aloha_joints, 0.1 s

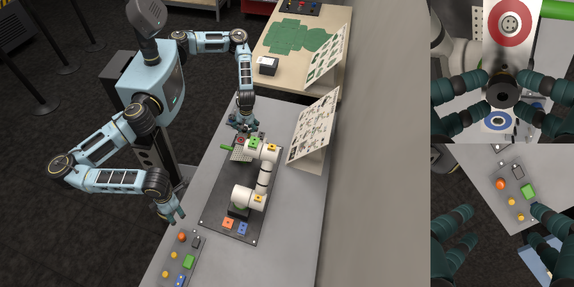R joints 98 131 -93 137 -91 95 -134, 220 -460 1074, 0 0 -100, 76 -64 0, 58, tips 18 -37 131, 19 37 131, -19 37 131, -19 -37 131. L joints 86 26 -106 103 -98 74 -106, 413 52 955, 0 0 -100, -100 8 0, 24, tips 19 20 109, 19 -20 109, -19 -19 109, -19 19 109. Torso joints 802. Base. Camera 486 -736 1896, -17 58 -80, 98 21 -6
[1.497, 0.462, -1.843, 1.805, -1.711, 1.286, -1.845, 0.21, 0.019, 0.020, 0.109, 0.019, -0.020, 0.109, -0.019, -0.019, 0.109, -0.019, 0.019, 0.109, 1.707, 2.288, -1.628, 2.385, -1.596, 1.662, -2.343, 0.52, 0.018, -0.037, 0.131, 0.019, 0.037, 0.131, -0.019, 0.037, 0.131, -0.019, -0.037, 0.131, 0.802, 0.000, 0.000, 0.000]

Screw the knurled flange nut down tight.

[1.488, 0.474, -1.834, 1.817, -1.724, 1.287, -1.241, 0.20, 0.019, 0.019, 0.109, 0.019, -0.020, 0.109, -0.019, -0.018, 0.109, -0.019, 0.019, 0.109, 1.708, 2.287, -1.625, 2.386, -1.594, 1.665, -2.342, 0.52, 0.018, -0.038, 0.131, 0.019, 0.037, 0.131, -0.019, 0.038, 0.131, -0.019, -0.038, 0.131, 0.801, 0.000, 0.000, 0.000]
